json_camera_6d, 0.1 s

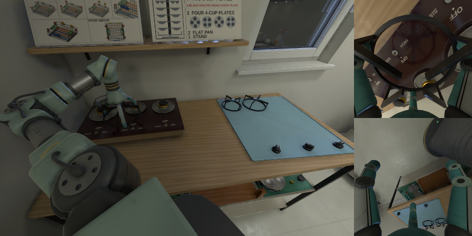R 454 276 68, 0 77 64, -64 -50 59, 142, tips 0 -82 147, 71 41 147, -71 41 147. L -281 -17 666, 0 77 64, -100 -6 7, 142, tips 0 95 137, 81 -47 138, -82 -46 138. Base. Head 50 40. Camera 558, 0 -76 -65
{"right": {"position": [0.454, 0.276, 0.068], "rotation": [-0.772, 0.408, -0.488, -0.636, -0.498, 0.590], "gripper": 0.142, "thumb": [0.000, -0.082, 0.147], "index": [0.071, 0.041, 0.147], "middle": [-0.071, 0.041, 0.147]}, "left": {"position": [-0.281, -0.017, 0.666], "rotation": [-0.089, 0.640, -0.763, -0.996, -0.058, 0.067], "gripper": 0.142, "thumb": [0.000, 0.095, 0.137], "index": [0.081, -0.047, 0.138], "middle": [-0.082, -0.046, 0.138]}, "base": [0.000, 0.000, 0.000], "head": [0.881, 0.700]}

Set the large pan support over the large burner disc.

{"right": {"position": [0.450, 0.275, 0.066], "rotation": [-0.771, 0.410, -0.487, -0.636, -0.497, 0.590], "gripper": 0.142, "thumb": [0.000, -0.082, 0.147], "index": [0.071, 0.041, 0.147], "middle": [-0.071, 0.041, 0.147]}, "left": {"position": [-0.284, -0.017, 0.664], "rotation": [-0.087, 0.641, -0.763, -0.996, -0.056, 0.067], "gripper": 0.142, "thumb": [0.000, 0.075, 0.145], "index": [0.051, -0.031, 0.148], "middle": [-0.053, -0.030, 0.148]}, "base": [0.000, 0.000, 0.000], "head": [0.881, 0.700]}
